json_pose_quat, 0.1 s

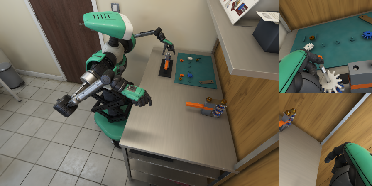R 414 -404 253, 31 1 -95, 95 0 31, 39, tips 15 10 125, 16 84 126, 7 44 74, -10 40 66, -21 39 59. L 439 381 102, 15 -34 -93, -95 -32 -3, 66, tips 15 8 124, 15 -102 125, 6 -43 73, -10 -41 62, -21 -39 56. Base. Camera 542 -860 815, -21 67 -71, 96 30 -1
{"right": {"position": [0.414, -0.404, 0.253], "rotation": [0.107, 0.697, 0.699, 0.114], "gripper": 0.039, "thumb": [0.015, 0.010, 0.125], "index": [0.016, 0.084, 0.126], "middle": [0.007, 0.044, 0.074], "ring": [-0.010, 0.040, 0.066], "little": [-0.021, 0.039, 0.059]}, "left": {"position": [0.439, 0.381, 0.102], "rotation": [0.096, 0.797, -0.575, 0.161], "gripper": 0.066, "thumb": [0.015, 0.008, 0.124], "index": [0.015, -0.102, 0.125], "middle": [0.006, -0.043, 0.073], "ring": [-0.010, -0.041, 0.062], "little": [-0.021, -0.039, 0.056]}, "base": [0.000, 0.000, 0.000]}

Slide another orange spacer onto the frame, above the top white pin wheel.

{"right": {"gripper": 0.040}, "left": {"gripper": 0.070, "thumb": [0.015, 0.012, 0.123], "index": [0.016, -0.105, 0.124], "middle": [0.006, -0.044, 0.074], "ring": [-0.010, -0.041, 0.063], "little": [-0.021, -0.039, 0.059]}, "base": [0.000, 0.000, -0.001]}
